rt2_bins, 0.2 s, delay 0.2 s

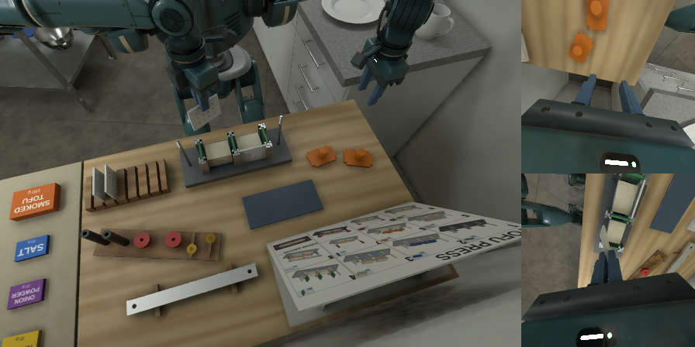R 373 -63 231, 1 -1 -100, 89 45 0, 4. L 410 350 182, 0 1 -100, -100 0 0, 42. Base. Camera 794 -44 669, -44 12 -89, 28 96 -1

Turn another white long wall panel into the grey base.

0 125 154 105 130 129 99 255 128 128 128 128 128 128 157 128 128 128
